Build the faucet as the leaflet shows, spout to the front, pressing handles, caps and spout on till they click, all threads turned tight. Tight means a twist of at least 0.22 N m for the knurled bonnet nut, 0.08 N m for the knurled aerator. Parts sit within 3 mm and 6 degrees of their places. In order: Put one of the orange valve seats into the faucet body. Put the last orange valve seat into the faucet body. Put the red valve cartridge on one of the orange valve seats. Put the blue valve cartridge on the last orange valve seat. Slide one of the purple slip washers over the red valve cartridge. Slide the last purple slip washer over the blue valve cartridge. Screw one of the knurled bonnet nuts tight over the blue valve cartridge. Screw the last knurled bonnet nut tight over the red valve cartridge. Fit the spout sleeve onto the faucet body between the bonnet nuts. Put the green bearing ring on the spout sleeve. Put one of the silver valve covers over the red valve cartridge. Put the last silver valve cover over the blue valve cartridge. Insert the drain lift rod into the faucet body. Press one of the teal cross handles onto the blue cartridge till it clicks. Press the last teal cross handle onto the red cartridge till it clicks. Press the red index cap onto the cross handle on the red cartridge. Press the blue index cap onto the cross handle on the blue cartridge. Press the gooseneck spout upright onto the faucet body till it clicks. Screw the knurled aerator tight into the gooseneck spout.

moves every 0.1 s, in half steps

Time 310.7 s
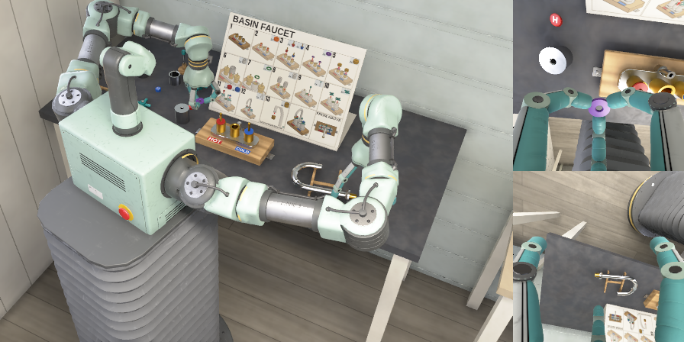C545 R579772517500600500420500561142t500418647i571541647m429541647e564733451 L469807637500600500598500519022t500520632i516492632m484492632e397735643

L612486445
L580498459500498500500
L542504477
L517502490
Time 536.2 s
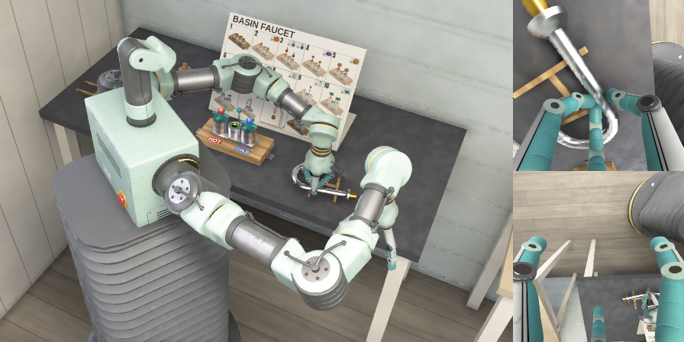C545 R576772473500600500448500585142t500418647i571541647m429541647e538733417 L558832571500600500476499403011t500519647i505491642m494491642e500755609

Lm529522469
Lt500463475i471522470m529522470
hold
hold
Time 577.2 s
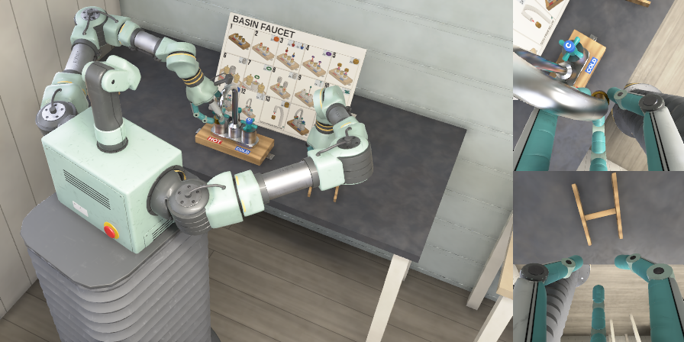C545 R558804565500600500556500417050t500468646i529517646m471517646e561731496 L482792603541591503552480417027t500522647i518490647m482489647e393732627

L499498491500422500500t500496498i495502498m504502498
L501498490500386500500t500491496i490506495m510506495
L504496491500368500500t500488495i485508492m513508493
L505496493500360500500t500489495
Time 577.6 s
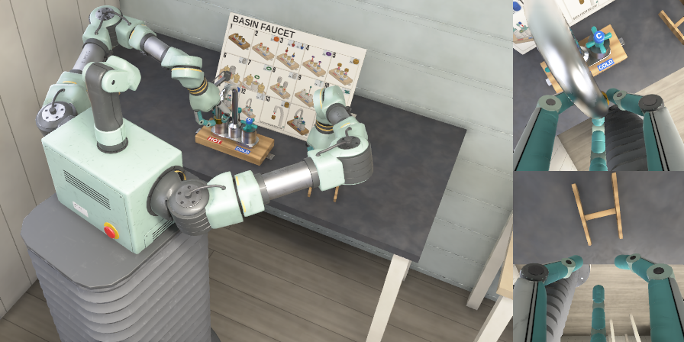C545 R558804565500600500556500417050t500468646i529517646m471517646e561731496 L482792602530592526591480465023t500520646i516490646m484490645e404730626

L507496491502356499500t500491496i489506494m509506495
L506496494502356499500t500494497i493505496m507504497
L507496496502356499500t500493497i492506496m508505496
L506496499502356499500t500492496i490507494m509506495
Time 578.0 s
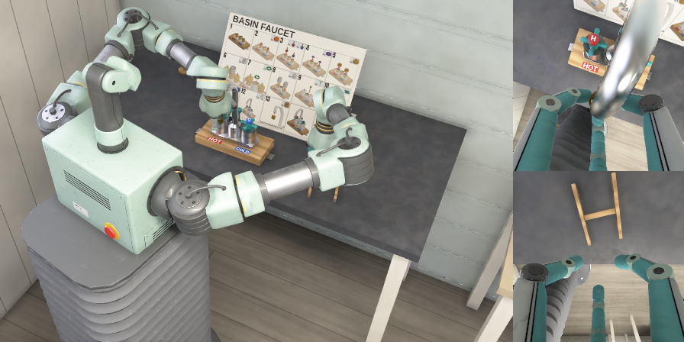C545 R559804565500600500556500417050t500468646i529517646m471517646e561731496 L483792602500592540587480546023t500520646i516490646m483490645e424727619

L507496500502358499500t500493497i491506495m509506496
L504496502502390499500t500497499i496503498m504502498
L500496500502436499500t500501500i501500500m499500500
L496496500500510500500t500502500i501499500m498499500e498508504
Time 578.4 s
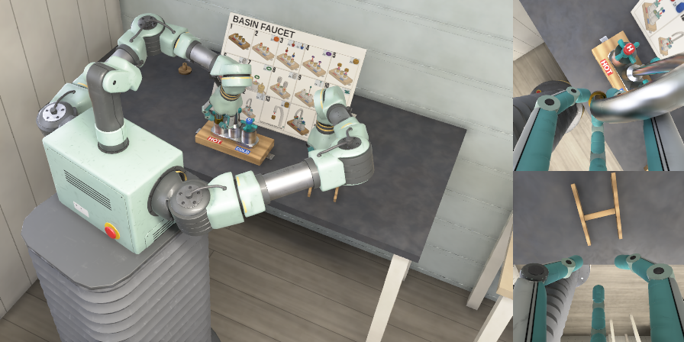C545 R559804565500600500556500417050t500468646i529517646m471517646e561731496 L484792602478591534547480586026t500521646i518489646m483489646e434729614

L492496498500576500500t500504500i502499500m497499500
L487496498500622500500i502499500
L486496496502638499500t500502500
L486498499500642500500
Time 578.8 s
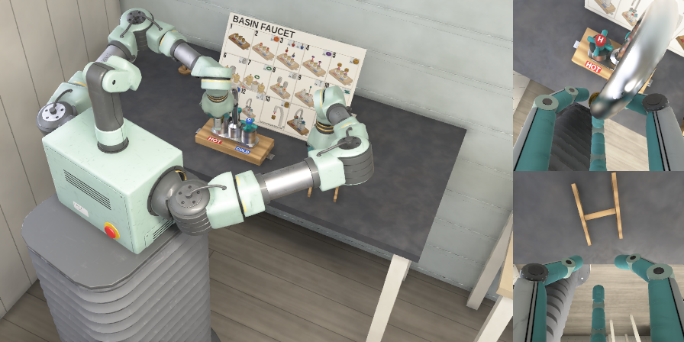C545 R558804565500600500556500417050t500468646i529517646m471517646e561731496 L483792602504591541590480538031t500524646i520488646m480488646e426727618

L488498500500644500500i502499500
L489498504500644500500t500501500m498500500
L489498504500644500500i502499500m498499501
L490498506500636500500
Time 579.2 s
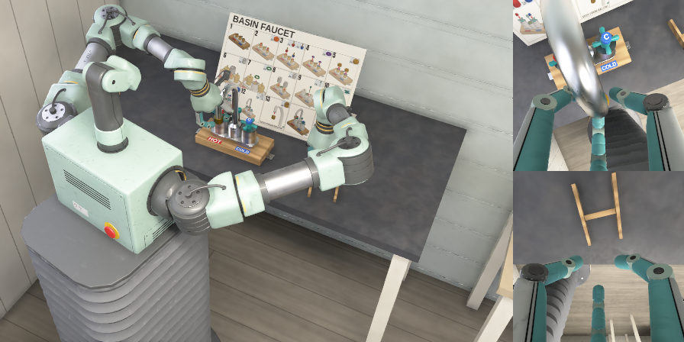C545 R559804565500600500556500417050t500468646i529517646m471517646e561731496 L482792603532592524588480457034t500525646i521487646m479487646e407729625

L494498506499630498500t500501501m499499501
L497496506501608497500t500496500i497503500m503502500e432518510
L500496504501572497500t500496500
L500496500501520497500t500495500i496502500m504503500
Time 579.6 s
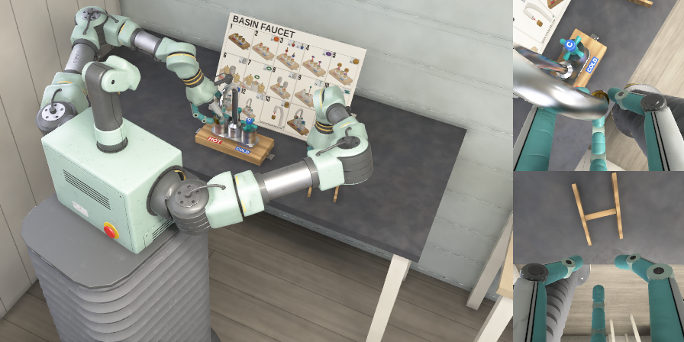C545 R558804565500600500556500417050t500468646i529517646m471517646e561731496 L482792603541591502550480416029t500523646i519489646m481489646e393732627

L499498494500460500500t500501500i496502500m504502500e521502500
L499498491500412500500t500498499i497501499m503502499
L501498490500380500500t500493497i493504496m507504496
L506496490500366500500t500489495i487507493m512507493
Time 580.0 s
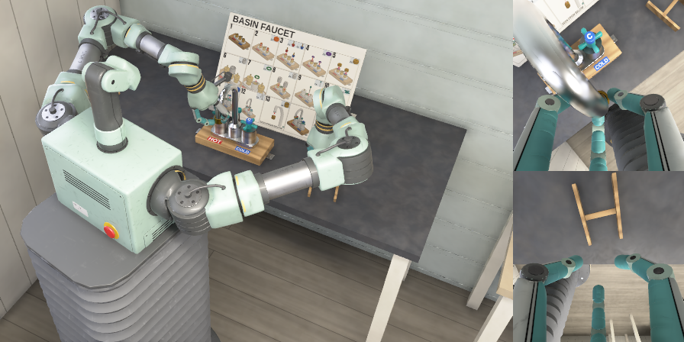C545 R558804565500600500556500417050t500468646i529517646m471517646e561731496 L482792603534592521584480450024t500522646i517490646m484490645e400731626

L507496491500358500500t500489495i487507493
L508496493502356499500i489508494
L507496496502354499500t500490496
L508496498502356499500
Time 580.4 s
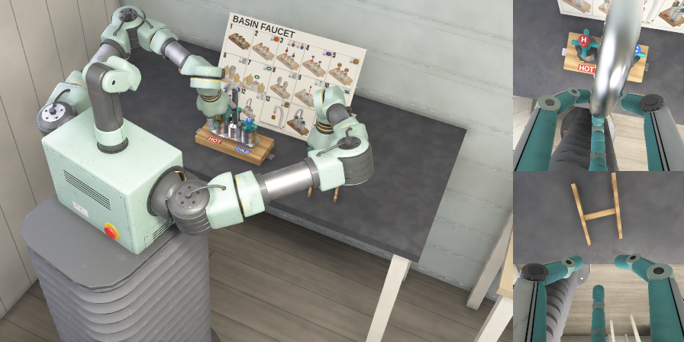C545 R559804565500600500556500417050t500468646i529517646m471517646e561731496 L483792602507592540593480530023t500520645i516490645m485490645e420727620

L507496500502356499500
L506496503502362499500t500493497i492507495m508505496
L504496502502398499500t500498499i497502499m503502499
L498496501500448500500t500501500i501500500m499500500
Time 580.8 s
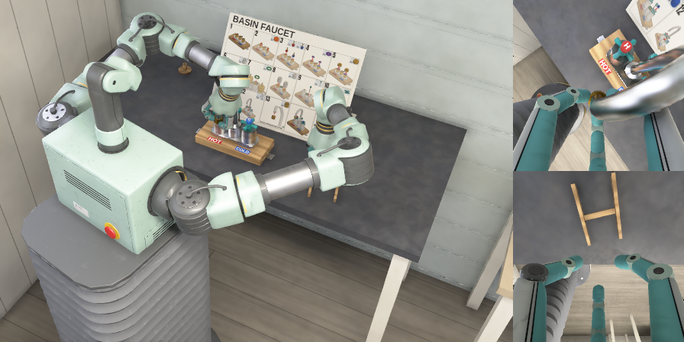C545 R559804565500600500556500417050t500468646i529517646m471517646e561731496 L484792602479591535550480584024t500521645i517489646m484489645e434728614

L493496500500524500500t500503500i501499500m498500500e491502505
L490496499500586500500t500503500i501499500m497500500
L487496498502626499500
L486498499500640500500t500501500m500499500
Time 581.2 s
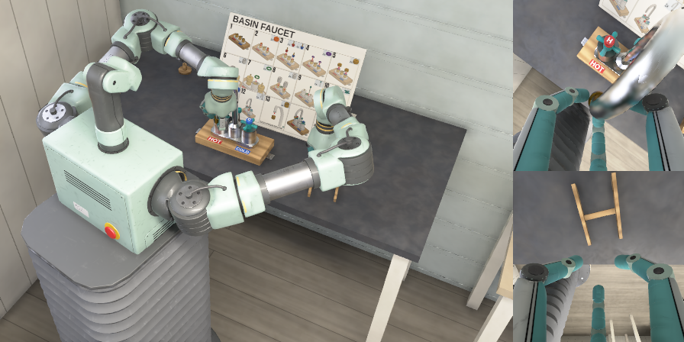C545 R559804565500600500556500417050t500468646i529517646m471517646e561731496 L483792602497591541583480553029t500524646i518488646m481489646e429727616

L486498499500644500500t500499500
L488498503500644500500t500499500m501499499
L489498504500644500500
L491498505500642500500
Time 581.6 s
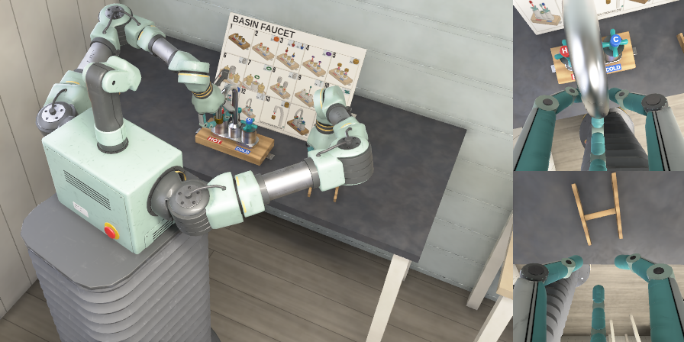C545 R558804565500600500556500417050t500468646i529517646m471517646e561731496 L482792603528592529594480472029t500523645i518488646m482488645e411727623

L491498505500634500500
L494496506499628498500t500502501i501501501m496499502
L496496505501600497500t500497501i498503501m500502502
L499496503501564497500t500497501
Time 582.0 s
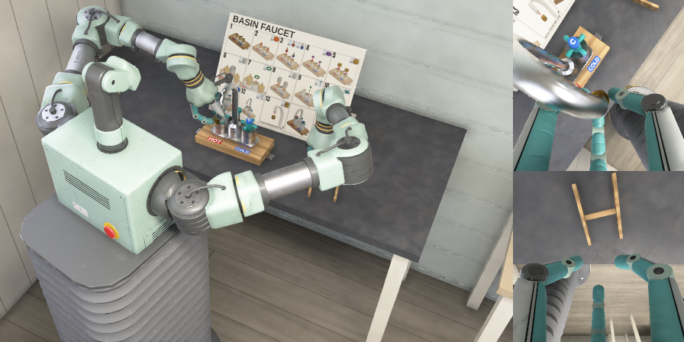C545 R558804565500600500556500417050t500468646i529517646m471517646e561731496 L482792603540591504555480419029t500523647i518489647m480488646e394732627

L500496500501530497500t500496501m503502501
L499498498500512500500t500498499i498502498m501501499
Lt500494497i492505496m506504497
Lt500490495i488508493m511506494
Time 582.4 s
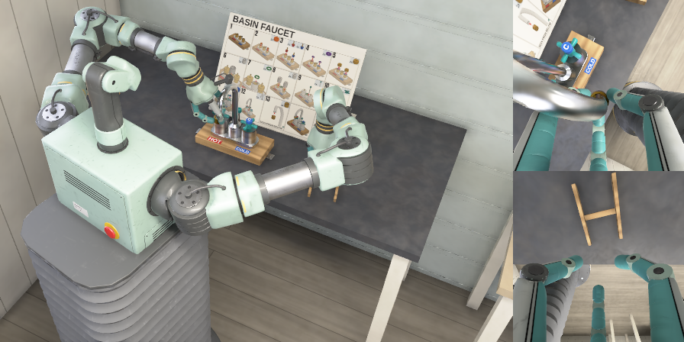C545 R558804565500600500556500417050t500468646i529517646m471517646e561731496 L482792603541591501547480414024t500521646i516489646m483490646e392733627

Li487509493m511506494
Lt500493497i490508495m508504496
L496496498500490500500m507504497
L497496495500456500500
L498498492500420500500t500492497
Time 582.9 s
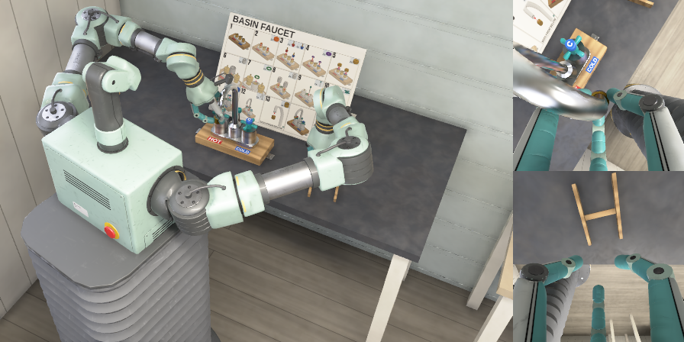C545 R558804565500600500556500417050t500468646i529517646m471517646e561731496 L482792603540591506558480421023t500521646i516490646m484490645e393732627

L501498490500388500500
L504498491500370500500t500491496i489508494
L507498491500360500500t500489495i487508493m509505496
L507498491502356499500t500488495i486509492m510506495
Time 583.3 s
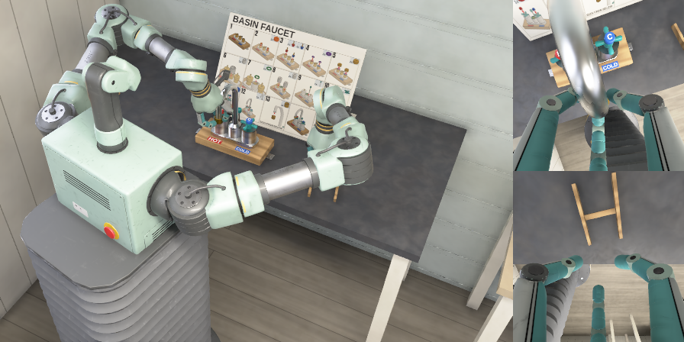C545 R558804565500600500556500417050t500468646i529517646m471517646e561731496 L483792602524592531596480482023t500520646i516490646m484490645e408728624

L507496496502354499500m510507495
L508498498502354499500i486510492
L506498499502354499500e595514460
L507498500502358499500t500490496i488510493
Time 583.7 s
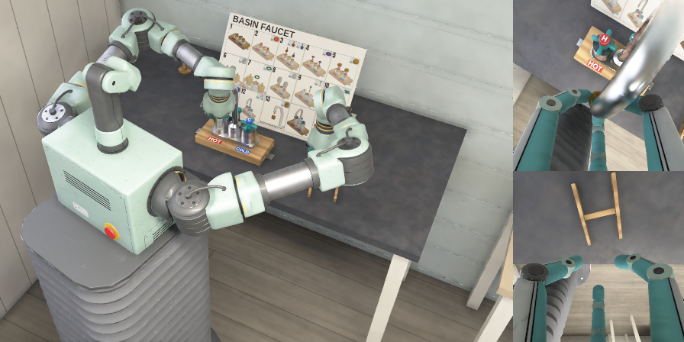C545 R559804565500600500556500417050t500468646i529517646m471517646e561731496 L483792602492591540576480562023t500520646i516490646m484490645e428727617

L504498502502388499500t500496498i494505497m504503498
L501498502500432500500t500501500i501500500m500499500
L496498500500502500500t500502500i501499500m498499500
L492498498500568500500t500503500i502499500m497499500
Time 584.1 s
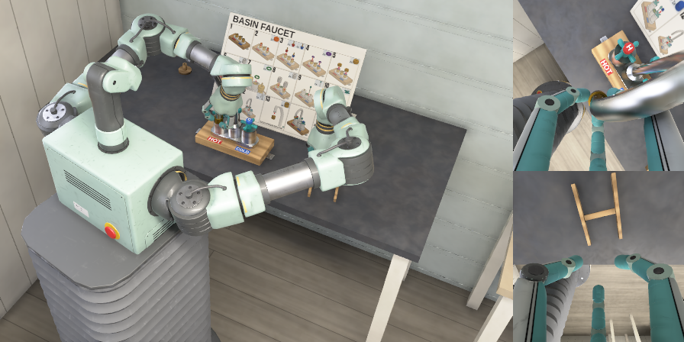C545 R559804565500600500556500417050t500468646i529517646m471517646e561731496 L484792602480591535553480582027t500522646i518488647m482489645e434729614

L487496498502616499500t500503500i502499500m497499500
L487496498502638499500t500502500m498499500
L486496499500644500500i502499500e405504544
L487498501500644500500i502499500
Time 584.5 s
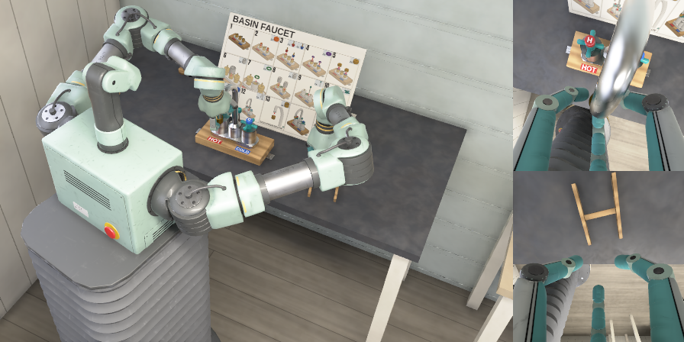C545 R558804565500600500556500417050t500468646i529517646m471517646e561731496 L483792602511591539596480520032t500524646i520487647m480488645e423726619

L488498503500644500500t500501500i502499500m499499501
L490498506500642500500i502500500m498499501
L492498507500638500500
L494498506499630498500e400522519
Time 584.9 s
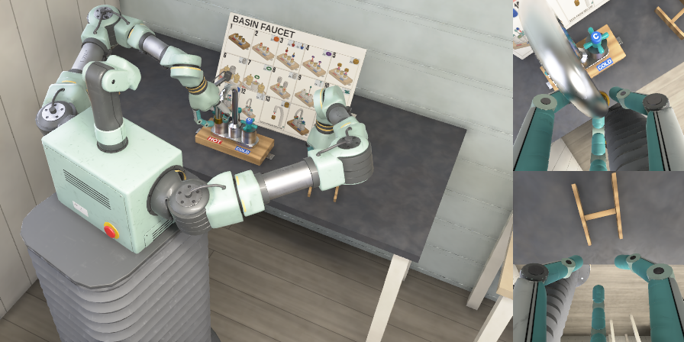C545 R558804565500600500556500417050t500468646i529517646m471517646e561731496 L482792603536592518579481442034t500525646i522487647m478487646e403730626

L496496505499610498500t500496500i496503500m504502500
L498496504501574497500m504502500
L500496500501526497500t500496500i496503500m504502500
L500498496500466500500t500499500i499501500m500501500e522508499
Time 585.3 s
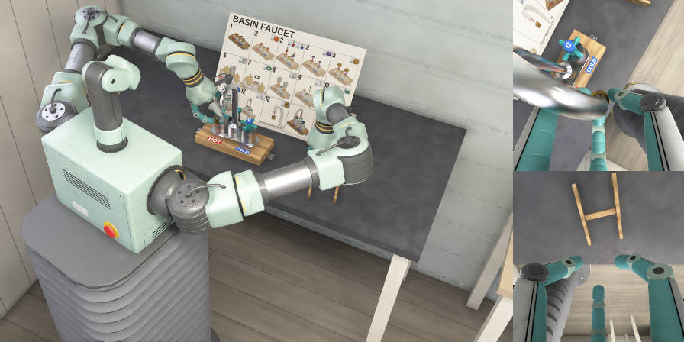C545 R558804565500600500556500417050t500468646i529517646m471517646e562731496 L482792603541591503552480417027t500522647i518490647m482489646e393732627

L500498493500418500500t500496498i495503497m504503497
L501498490500384500500t500492496i489506494m510506495
L504496491500366500500t500489495i485507492m513508493
L506496490500358500500
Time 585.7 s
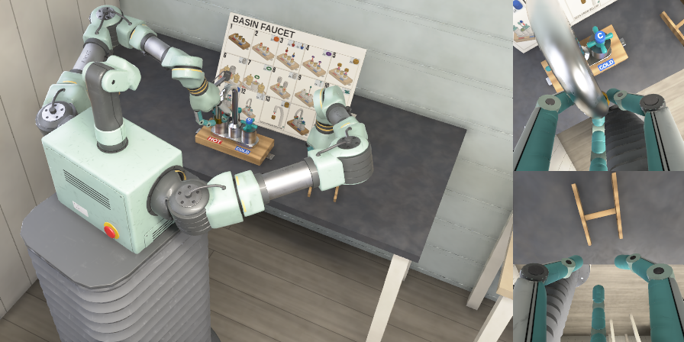C545 R558804565500600500556500417050t500468646i529517646m471517646e561731496 L482792602529592527592480467023t500521645i517491645m484491645e404730626

L507496491502356499500t500492497i489505495m509505496
L506496494502356499500t500494498i491505496m507504497
L508496498502356499500t500493497i490506495m509505496
L507496500502356499500t500491497i488507494m511506495
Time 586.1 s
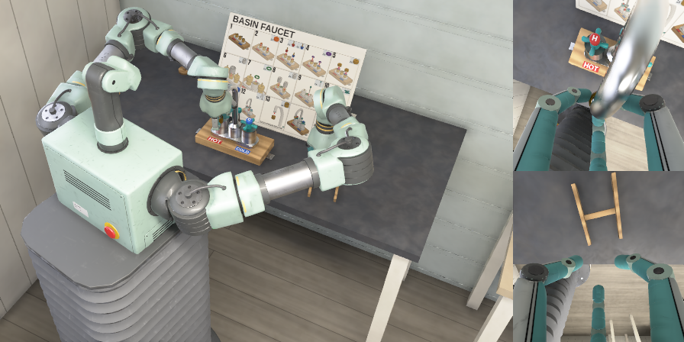C545 R559804565500600500556500417050t500468646i529517646m471517646e561731496 L483792602499592540586480547023t500520645i517490646m484490645e424727619

L507496500502360499500t500495498i492505496m507504497
L503496501502394499500t500498499i497502499m502502499
Lt500501500i501500500m499500500
L495496499500518500500t500502500i501499500m498500500
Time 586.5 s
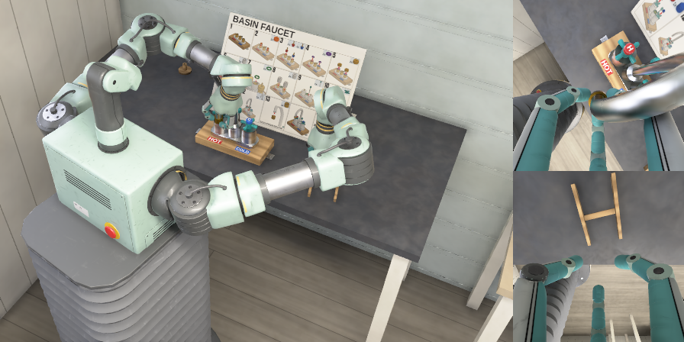C545 R559804565500600500556500417050t500468646i529517646m471517646e561731496 L484792602478591534547480586026t500521646i518490646m483489645e434728614

L490496499500582500500t500503500i502499500m497499500
L487496498500624500500e439492531
L486498499502640499500t500501500
L488498500502642499500
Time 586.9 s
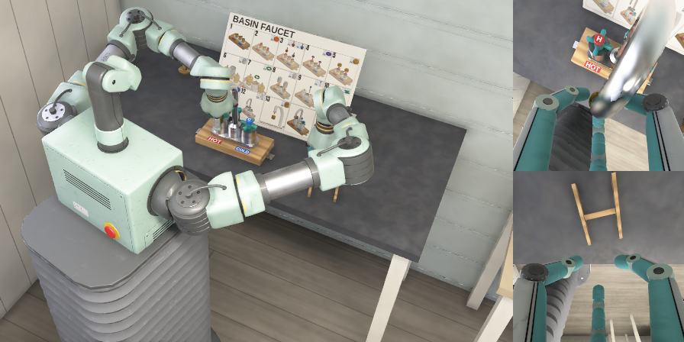C545 R558804565500600500556500417050t500468646i529517646m471517646e561730496 L483792602505591540591480536030t500524646i520489646m480489645e426727618

L488498503500642500500i502499500
L488498503500642500500t500501501m499499501
L489498504500642500500i502499500
L491498505500638500500t500502500i501499500m498499501
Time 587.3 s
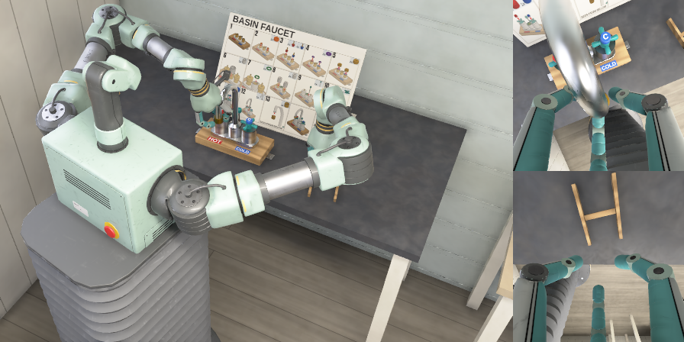C545 R559804565500600500556500417050t500468646i529517646m471517646e561731496 L482792603533592524588480456033t500525647i521488646m479488646e406729625

L494496506500630500500t500501500i501499500e408522517
L497496506501604497500t500495500i496502500m504502500e433514509
L499496503501568497500t500496500m504502500
L500496500499512498500t500495500m504502500e490512503
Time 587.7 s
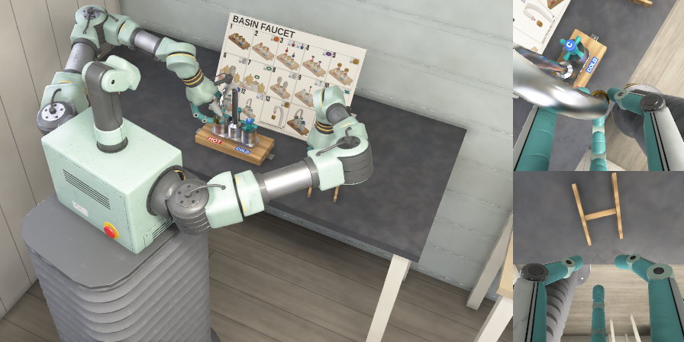C545 R558804565500600500556500417050t500468646i529517646m471517646e561731496 L482792603541591503550480416028t500522647i519489646m482489646e393731627

L499498494500454500500t500499500i499500500m501501500
L499498491500408500500t500495498i495503498m505503498
L503498489500380500500t500491496i490506495m510506495
L506496490500366500500t500488494i486508492m513508492
